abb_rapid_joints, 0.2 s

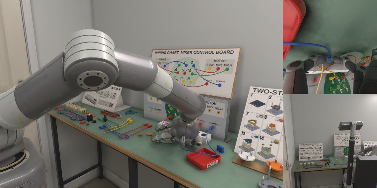R joints 66 57 57 90 -31 47 -147, 701 -188 10, 40 39 -83, -50 85 15, 17, tips 0 -21 158, 30 125 157, 0 19 160, -30 125 157. Torso joints 670. Base. Camera 47 -651 416, 65 73 -22, 75 -66 -1
MoveAbsJ [65.8,56.9,56.7,90.1,-30.7,46.5,-147.1], vmax, fine, tool0;
g_MoveTo 16.6;
Set_thumb [0.0,-21.3,157.7];
Set_index [30.3,124.8,156.7];
Set_middle [0.0,18.6,160.1];
Set_ring [-30.3,124.9,156.6];
Set_torso [669.7];
Set_base [0.0,0.0,0.0];

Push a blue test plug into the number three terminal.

MoveAbsJ [65.8,56.8,56.7,90.1,-30.7,46.5,-147.1], vmax, fine, tool0;
g_MoveTo 8.1;
Set_thumb [0.0,-17.3,157.7];
Set_index [30.3,124.3,156.4];
Set_middle [0.0,13.6,160.1];
Set_ring [-30.3,125.5,156.2];
Set_base [0.1,0.0,0.0];
